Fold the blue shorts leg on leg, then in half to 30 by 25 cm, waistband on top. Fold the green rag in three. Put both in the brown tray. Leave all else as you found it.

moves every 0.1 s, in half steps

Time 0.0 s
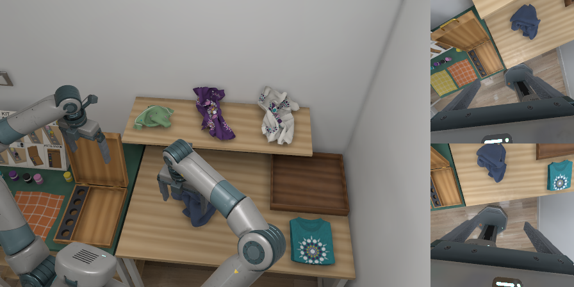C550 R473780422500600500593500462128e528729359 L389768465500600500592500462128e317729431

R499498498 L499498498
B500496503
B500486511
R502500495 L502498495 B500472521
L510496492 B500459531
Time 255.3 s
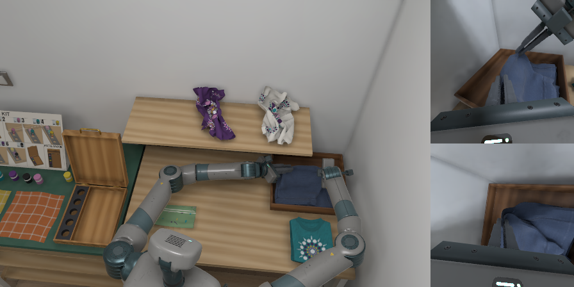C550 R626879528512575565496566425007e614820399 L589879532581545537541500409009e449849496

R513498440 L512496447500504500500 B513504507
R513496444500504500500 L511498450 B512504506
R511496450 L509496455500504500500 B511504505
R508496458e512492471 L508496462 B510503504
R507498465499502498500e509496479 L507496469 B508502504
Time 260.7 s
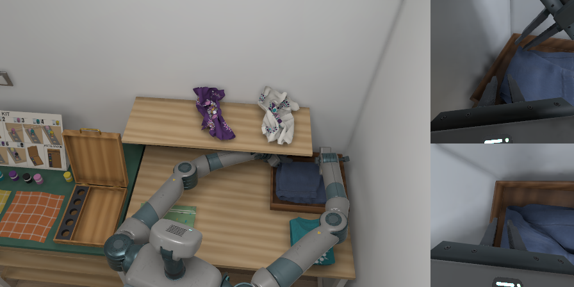C550 R629887548512578561495562421028e606826424 L590887553571563532541500409029e465842496

R493474445504500500500e537472442 L487472441507500484500
R491470435504500500500e541470430 L483470431508502482500
R489468429504500500500 L481466426507502480500
R488470434504500499500 L483470429506502483500
R490474444504498499500 L486474439505502485500
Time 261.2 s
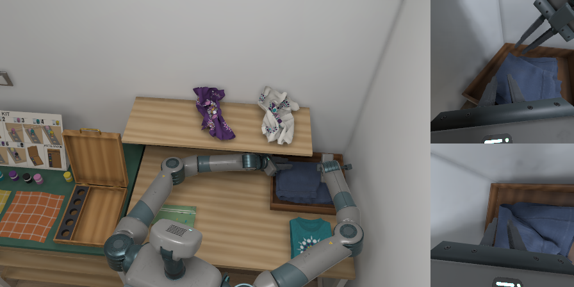C550 R627881535513576564495565424028e615819408 L587881539578552535541500409029e451844503

R491480456 L490480452504500488500
R493484466503500501500 L491482467503500490500
R496490478 L494488479
hold
hold
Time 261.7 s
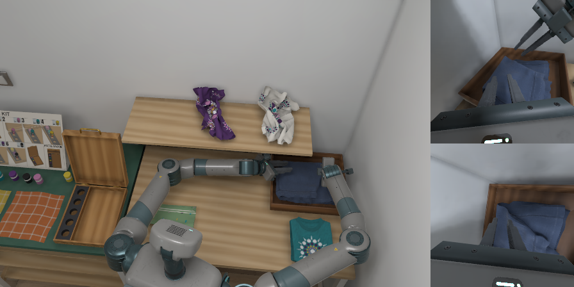C550 R627879530512575565495566425028e619818401 L586879534581547536541500409029e447847504

hold
hold
hold
R496496500
R494496500 L493498499
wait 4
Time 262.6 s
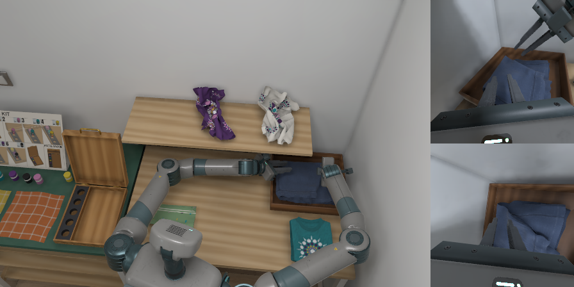C550 R626879530512575565495566425028e619818401 L586879534581547536541500409029e446847504

L497498499 B498502501
B491506505
R495494498 B481512510
B471519515
B462525519
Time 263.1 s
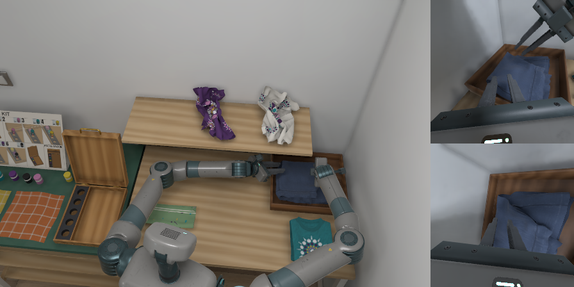C550 R615879530510575565497566424028e611817400 L574880533579547538543500410029e435847499

B455529523
B449532526
B446534528
B445535528
B445534528
